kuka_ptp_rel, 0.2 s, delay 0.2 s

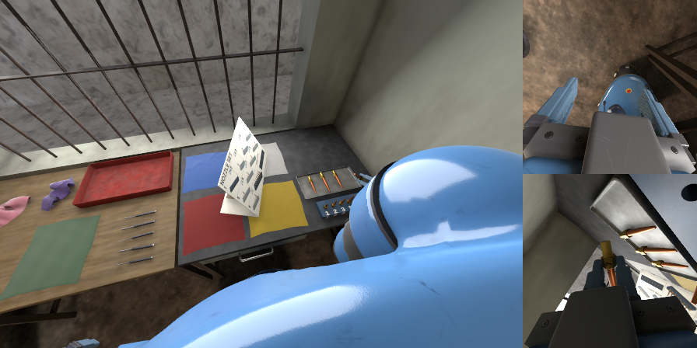R joints 83 14 83 59 -84 53, 330 -672 959, 87 -6 -50, -32 68 -66, 21. L joints 73 0 108 0 -108 -28, 180 550 883, 0 0 -100, 71 -71 0, 94. Torso joints 745. Base. Head -25 54. Camera 97 -30 1661, 53 -24 -81, -41 -91 0

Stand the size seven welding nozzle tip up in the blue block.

R: PTP_REL {A1 1.46, A2 -1.87, A3 0.37, A4 3.05, A5 1.19, A6 5.06}
R: GRIP(0.0)
